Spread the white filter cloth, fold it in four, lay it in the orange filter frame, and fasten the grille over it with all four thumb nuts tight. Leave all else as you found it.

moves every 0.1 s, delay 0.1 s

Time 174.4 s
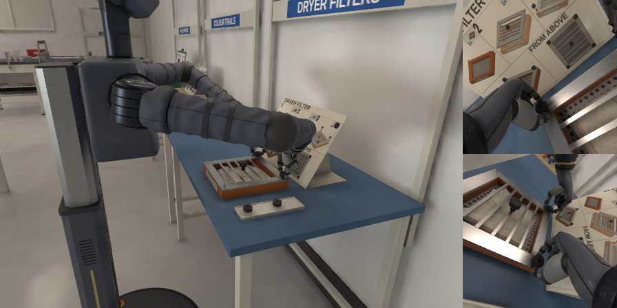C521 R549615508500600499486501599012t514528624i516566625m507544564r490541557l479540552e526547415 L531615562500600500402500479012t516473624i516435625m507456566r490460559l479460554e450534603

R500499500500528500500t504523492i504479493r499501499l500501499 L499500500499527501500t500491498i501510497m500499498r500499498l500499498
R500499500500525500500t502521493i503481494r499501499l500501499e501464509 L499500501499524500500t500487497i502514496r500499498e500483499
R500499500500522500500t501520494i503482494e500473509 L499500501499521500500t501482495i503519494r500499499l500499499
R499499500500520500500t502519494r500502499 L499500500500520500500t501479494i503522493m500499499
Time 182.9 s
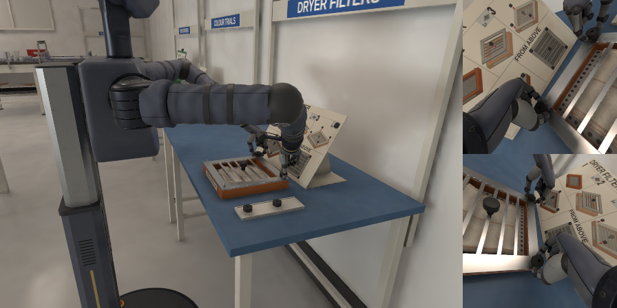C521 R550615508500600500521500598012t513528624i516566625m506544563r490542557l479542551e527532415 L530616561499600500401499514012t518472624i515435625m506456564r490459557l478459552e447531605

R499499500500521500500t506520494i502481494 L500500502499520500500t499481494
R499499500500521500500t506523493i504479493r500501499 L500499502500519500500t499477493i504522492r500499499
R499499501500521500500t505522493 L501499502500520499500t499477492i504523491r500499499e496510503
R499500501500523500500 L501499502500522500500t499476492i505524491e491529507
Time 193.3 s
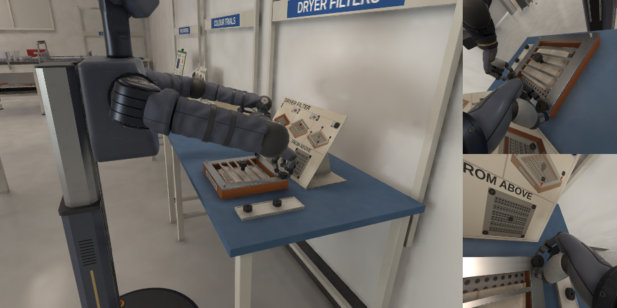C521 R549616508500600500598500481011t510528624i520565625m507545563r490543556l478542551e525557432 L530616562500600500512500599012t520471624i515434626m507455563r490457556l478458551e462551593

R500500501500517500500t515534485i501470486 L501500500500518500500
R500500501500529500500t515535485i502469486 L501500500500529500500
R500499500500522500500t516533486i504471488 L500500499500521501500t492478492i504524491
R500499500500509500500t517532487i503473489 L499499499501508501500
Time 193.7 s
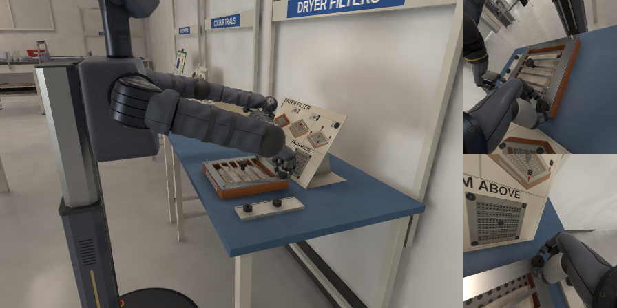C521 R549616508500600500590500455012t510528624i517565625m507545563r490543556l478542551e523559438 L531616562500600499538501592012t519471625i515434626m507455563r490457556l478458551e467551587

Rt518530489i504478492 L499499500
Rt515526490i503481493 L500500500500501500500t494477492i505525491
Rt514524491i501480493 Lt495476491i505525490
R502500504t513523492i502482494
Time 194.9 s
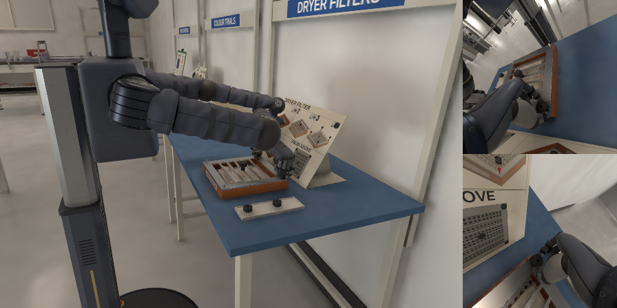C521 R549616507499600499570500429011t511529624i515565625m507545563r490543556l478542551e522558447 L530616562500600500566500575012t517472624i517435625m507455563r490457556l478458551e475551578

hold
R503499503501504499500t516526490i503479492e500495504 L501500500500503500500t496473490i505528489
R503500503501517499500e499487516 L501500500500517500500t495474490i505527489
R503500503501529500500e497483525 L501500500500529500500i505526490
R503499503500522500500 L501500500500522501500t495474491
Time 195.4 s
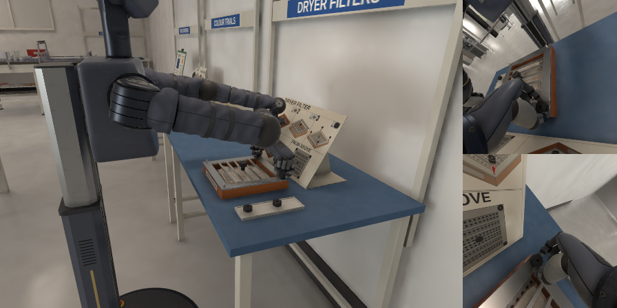C521 R549616507500600500562500422011t511529624i515565625m507545563r490543556l478542551e522555449 L530616562501600500574500567012t516472624i517435625m507455563r490457556l478458551e476550575

R503499503500509500500 L501500501500509501500t494473490i502527489
Lt497469487i499529487
Rt519527490i504477492 Lt498467486i499531485
Lt499468486
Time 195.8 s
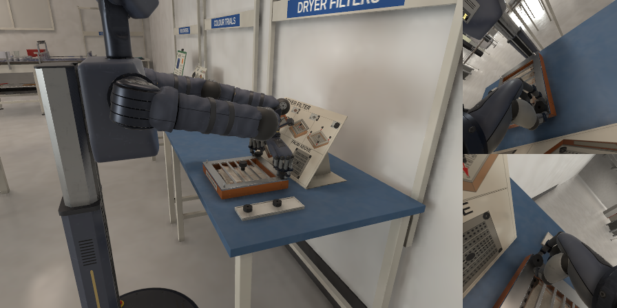C521 R548616507500600499546499411011t510530623i515565625m507545563r490543556l478542551e521553454 L530616563500600500585500552010t515471624i520436625m507455563r490457556l478458551e479550571

Lt500470488i503530487
R503499502501503500500 L502500496500503499500t500473489i502527488
R504500502501516500500e496494512 L503500496500515499500t499474490i502526489
R504500502501527499500t518525491e493493520 L503500495499526500500t499476492i503524491
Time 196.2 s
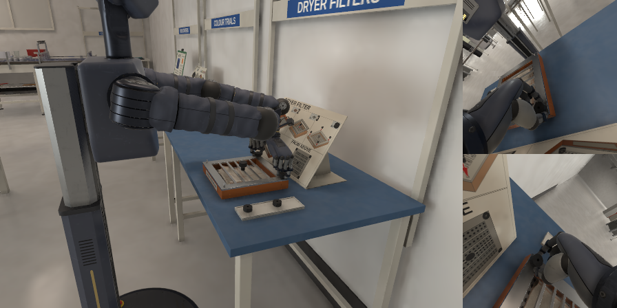C521 R548616507499600499545499411010t510530623i516566625m507545563r490543556l478542551e521553454 L530616563500600501586500550011t514471624i516436625m507455563r490457556l478458551e479550571

R506499502501520499500t506521492i504476491e495495516 L503500495499520500500t498478493i504522492
Rt505517493i504479492e498498506 Lt495479493i504519493
R505499501501502499500t506515495i503481493 Lt492480493
Rt509513496i503482494 Li502518493
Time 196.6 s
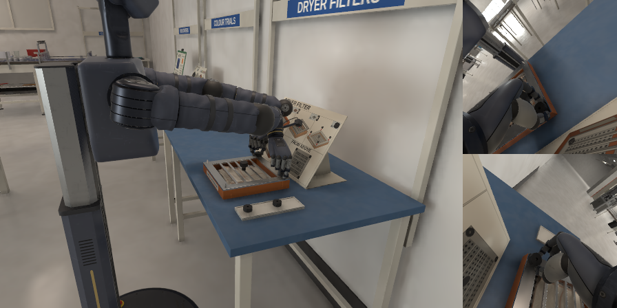C521 R548616508499600499521500402006t509534623i515564625m507545563r490543556l478542551e519552459 L530616563500600500596500527011t519472625i516436625m507455563r490457556l478458551e481549568

Rt509514496 Lt491477492i502522492
Lt492476491i503524491
R501500500500500500500t509515495 L501500499500500500500t492474490i504526490
L501500499
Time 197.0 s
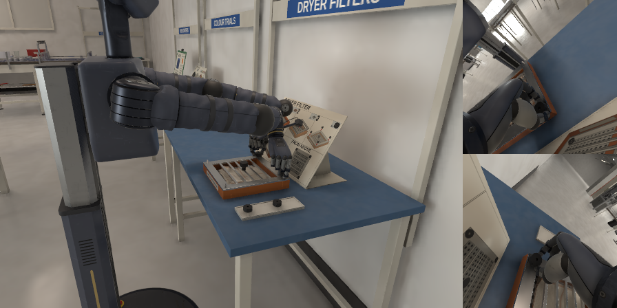C521 R548616508500600499520499402006t509533623i515564625m507545563r490543556l478542551e519552459 L530616563500600500596500528011t519471624i515436625m507455563r490457556l478458551e481549567

R502500500
Li505527489
R500500500500500500500 L500500500500500500500
hold
R501500500
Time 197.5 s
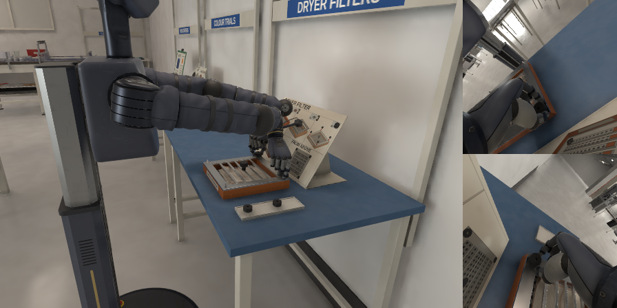C521 R548616507500600499520499402006t510533623i515563625m507545563r490543556l478542551e519552459 L530616563500600500596500528010t517471624i517436625m507455563r490457556l478458551e481549568

Li501520492
hold
hold
Rt505509498i501490497 Lt499486496i501511496
Rt500501500i500499500 Lt500499500i501501500
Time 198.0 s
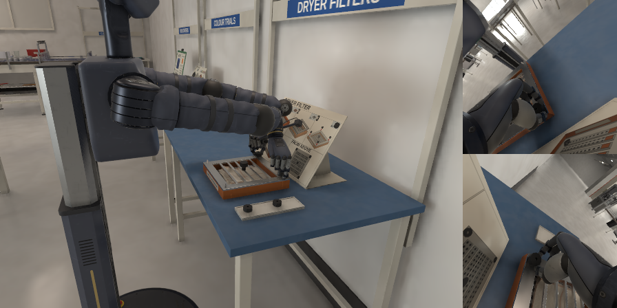C521 R548616507500600498520498402006t510533623i515563625m507545563r490543556l478542551e519552459 L530616565500600501596500528007t512470624i517440624m507455563r490457556l478458551e481549568

Rt500499500i500501500 Lt500501500i501499500
Rt500498500i500502500 Lt500502500i501498500
Rt501497500i500503500 L501500496t499503500i500497500
Rt502491500i500507500m500499502r500499502l500499501 Lt499507499i500493500m500501502r500501502l500501501
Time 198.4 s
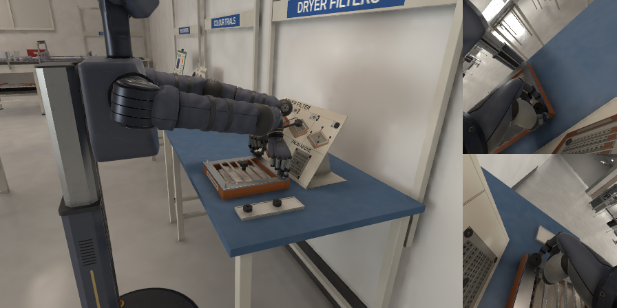C521 R548616507500600499520499402010t509531623i515566625m507545563r490543556l478542551e519552459 L530616564500600501596500528012t514473624i518436625m507455563r490457556l478458551e481549568

Rt505487501i500510500m500499506r500497503l500498504 Lt500510499i498488500m500501506r500502504l500502504
Rt505489501i500507500m500498507r500498507l501497504 Lt501508500i498488500r500503505l501503504
Rt504495501m500499507r500500505l501499505 Lt501504500i497493500m500500506r500501506l501501505
Rm500500506r500500503 Lt501500501i498499500m500500506r500501504
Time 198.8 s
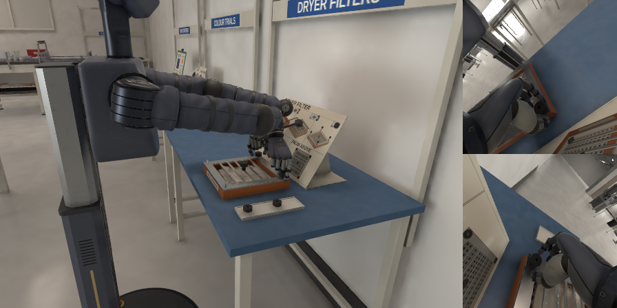C521 R548616507500600499520499402025t514519624i515575625m507543569r490541561l478539554e519552459 L531616563500600500596500528027t514482624i517424625m507456568r490460560l478461555e481549568

Rr500500502l500500502 Lr500500504l500500503
Rr500500502l500500502 Lm500500503
R501498500t501500500r500500502 L500498499r500500502l500500502
R503492501501500500500r500500502l500500502 L500492497500501500500
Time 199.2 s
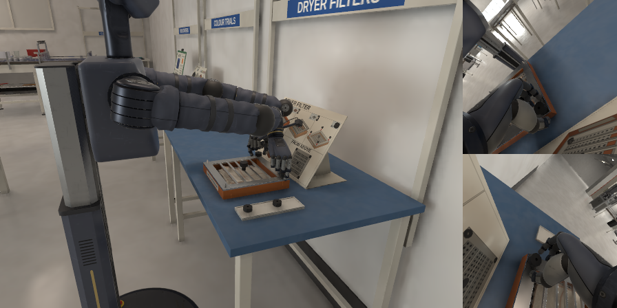C521 R548616507499600499520499402026t514518624i515575625m507543574r490541564l478539558e519552459 L530616563500600500596500528026t515482625i515424625m507456573r490460565l478461558e481549568

R503485502e503485500 L500485496
R502479501r500499501l501500501e504478500 L500479498
R500476500r500499501e504477499 L500477500
R500478500500500500500e503478500 L500479500
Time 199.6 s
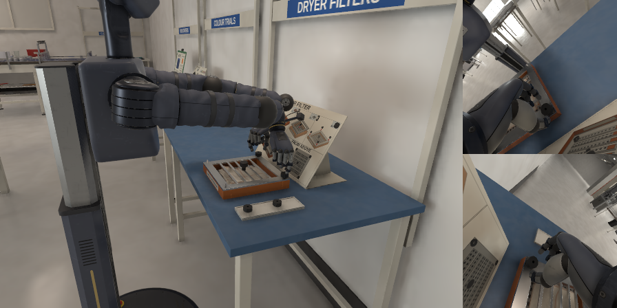C521 R549609508500600500520500402026t515518624i515575625m507543574r490541566l479539559e520546459 L531608562500600500596499527026t515482625i515424625m507456574r490460566l478460559e480546570

R500484500e502484501 L500485499
R500493500e500492499 L500492500
hold
R500500500
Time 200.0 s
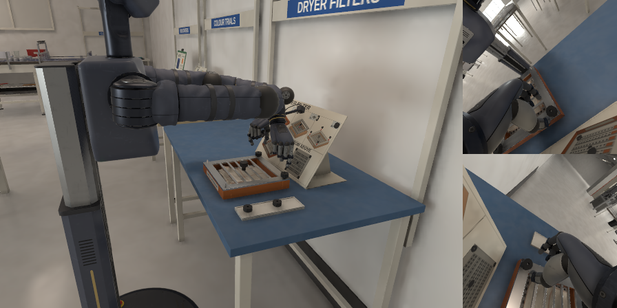C521 R549603508500600500520500402026t515518624i515575625m507543574r490540566l479539559e521539459 L531603562500600500596499527026t515482625i515424625m507456574r490460566l478460559e480542571

hold
L500500500
hold
B493500499
B480500496
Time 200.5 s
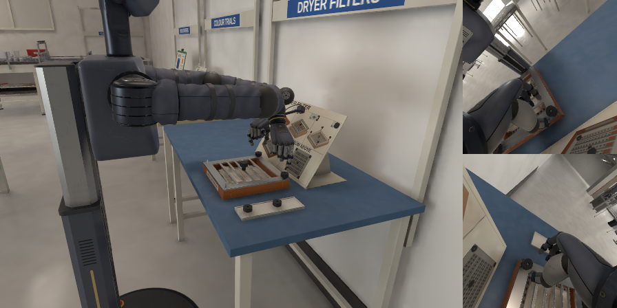C521 R549603508500600500520500402026t515518624i515575625m507543574r490540566l479539559e521539459 L531603562500600500596500527026t515482625i515424625m507456574r490460566l478460559e480542571

B465500493
B454500490
L491495497500500499500 B447501489
B444501488
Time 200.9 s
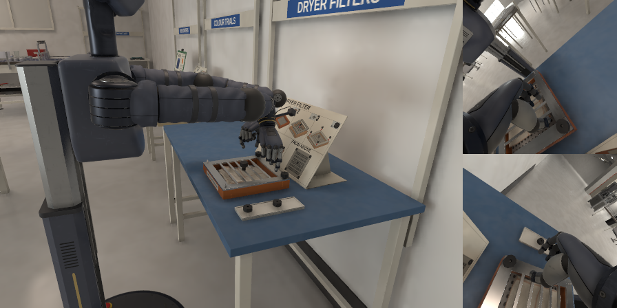C521 R536604500499600500518500402026t515518624i515575625m507543574r490540566l479539559e508539452 L518604554499600500597501525026t515482625i515424625m507456574r490460566l478460559e468542566

B445501490
L501501500 B452500492
B463500494
B477500495
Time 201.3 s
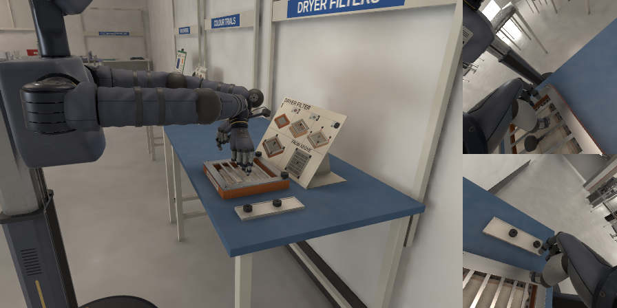C521 R512602488500600500515500401026t515518624i515575625m507543574r490540566l479539559e485539442 L496602543501600500598499522026t515482625i515424625m507456574r490460566l478460559e449542556

B491500497
hold
hold
hold
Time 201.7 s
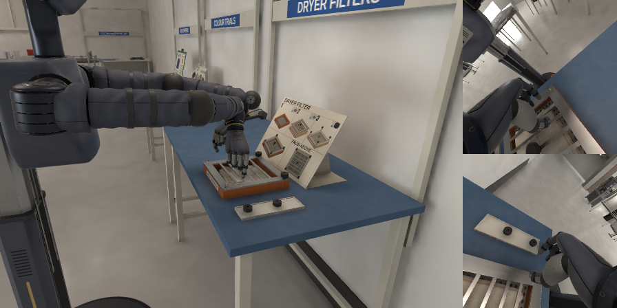C521 R510603486500600500514500401026t515518624i515575625m507543574r490540566l479539559e479539439 L494603541500600500598500521026t515482625i515424625m507456574r490460566l478460559e444542553

hold
hold
hold
hold
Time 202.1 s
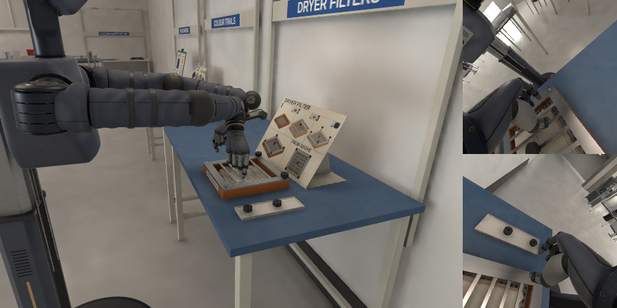C521 R510603486500600500514500401026t515518624i515575625m507543574r490540566l479539559e479539439 L494603541500600500598500521026t515482625i515424625m507456574r490460566l478460559e444542553

R501500500500499500500 L500500499500499500500
R502500498500493500500e502493495 L501500496500496500500
R504500495500486500500e504486490 L502500491500491500500
R508500493500479500500e506485485 L503500484500486500500
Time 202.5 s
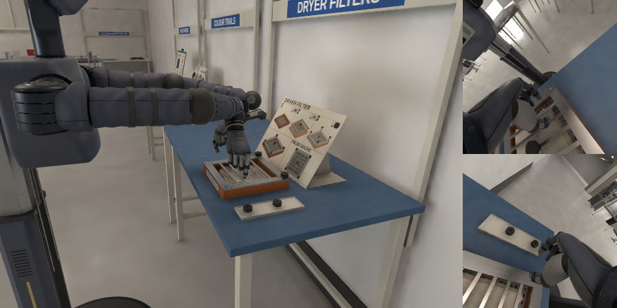C521 R511603486500600500521500402026t515518624i515575625m507543574r490540566l479539559e479538438 L495603540500600500597500526026t515482625i515424625m507456574r490460566l478460559e445542553

R510500491500473500500 L505500480500482500500
R512500490500468500500 L506500478500479500500
R513499489500466500500 L506500476500477500500e497500502
R512500488500465500500e506492463 L505501475500477500500
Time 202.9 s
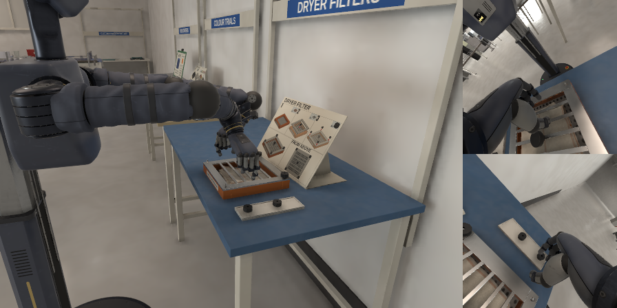C521 R516603482500600500561500421026t515518624i515575625m507543574r490540566l479539559e482532429 L497603531500600500585500553026t515482625i515424625m507456574r490460566l478460559e445544552

R512500489501465500500e505496462 L505500476500477500500
R512501489501466500500e503495462 L505500476499477500500
R513500489500465500500e500491461 L506500477499477499500
R512501489500465500500e498493460 L505502477500477499500
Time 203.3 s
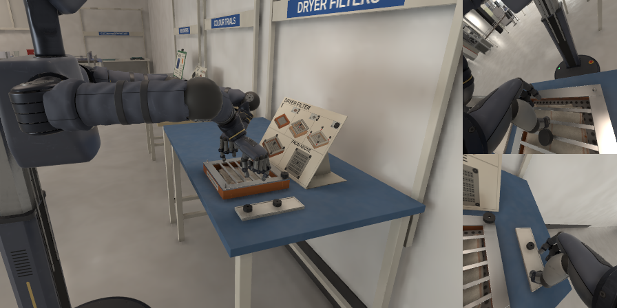C521 R520603477500600500590500457026t515518624i515575625m507543574r490540566l479539559e484529413 L499603521499600500565500576026t515482625i515424625m507456574r490460566l478460559e443545555

R512500489501465500500e497497462 L505500477500477500500
R513499489501465500500e495497462 L505500476499477500500
R512501488500465500500e494498467 L505502476499476500500
R513501489501465500500e493498470 L506500476500476499500
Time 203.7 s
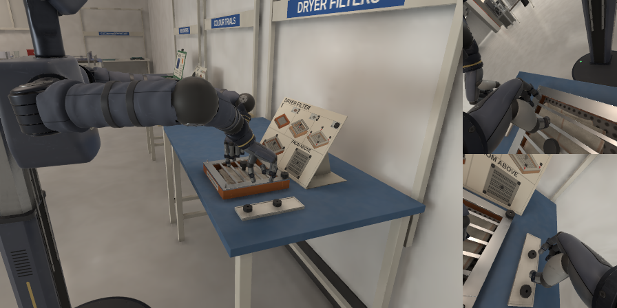C521 R526604472500600499599500517026t515518624i515575625m507543574r490540566l479539559e482527396 L501604509499600500530500595026t515482625i515424625m507456574r490460566l478460559e441546559

R513501490501466500500 L505500477500477499500
R512501490500469500500 L505500479500479500500
R511500491500472500500 L505501481500482500500
R510500491501473500500 L504501482500483499500
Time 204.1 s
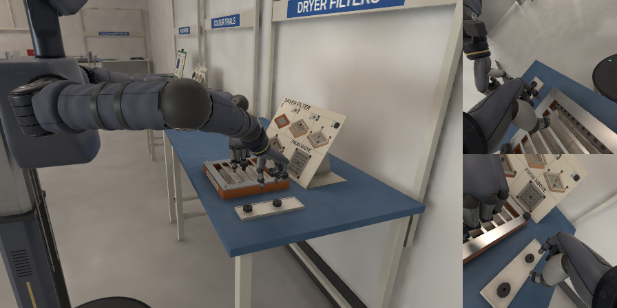C521 R531604467500600499578501562026t515518624i515575625m507543574r490540566l479539559e480526386 L504604499499600500496499600026t515482625i515424625m507456574r490460566l478460559e439547562

R510500492501474500500 L504500483499483499500e499494503
R510500492500475500500e499523494 L504500483499483500500
R510500492500473500500e498534496 L504500482500482500500
R511501490500470500500e499538503 L504500479500481500500
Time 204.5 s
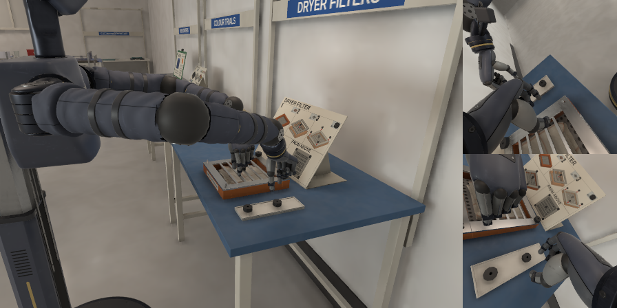C521 R535604464500600500553500585026t515518624i515575625m507543574r490540566l479539559e479532382 L505604493500600500473500596026t515482625i515424625m507456574r490460566l478460559e439545563

R512501489500467499500 L505500478500479499500
R511502490500466499500 L505501477500478500500
R510502494500468500500 L506501476500479500500
R507504499500473500500 L506504476500482500500
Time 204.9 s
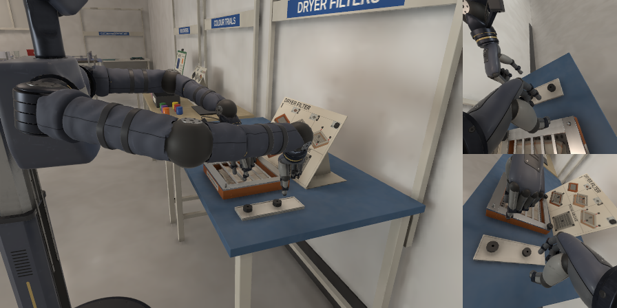C521 R541604459500600500502500600026t515518624i515575625m507543574r490540566l479539559e480545388 L508604482500600500442500581026t515482625i515424625m507456574r490460566l478460559e442539559

R503507505500480499500 L507507476500487500500e511491477
R498511512499488499500 L508510476500492500500e511498475
R494512518499494500500 L508512476500496499500e510504475
R493513520 L508513478500498499500
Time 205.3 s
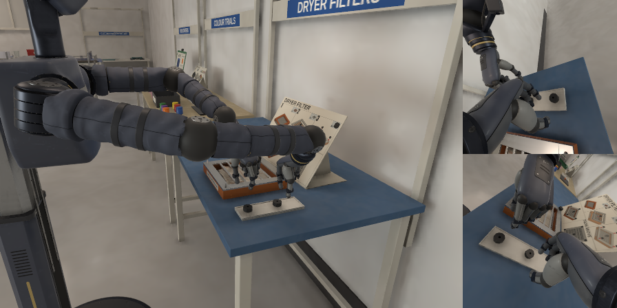C521 R541608463500600500475500597026t515519624i515575625m507543574r490540566l479539559e482548404 L511608471499600500429499570026t515482625i515424625m507456574r490460566l478460559e447536549

R494511519500499500500 L507511481
R494509515 L505509485
R496506510 L503506490
R498502504
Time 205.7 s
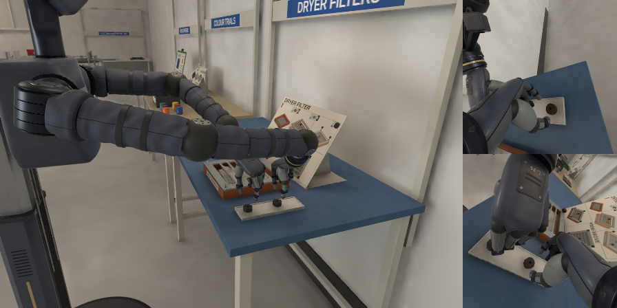C521 R539613470500600500474500596026t515519624i515575625m507543574r490540566l479539559e482550409 L514613463500600500428500569026t515482625i515424625m507456574r490460566l478460559e449539540

hold
hold
hold
hold
R500507500 L500506500
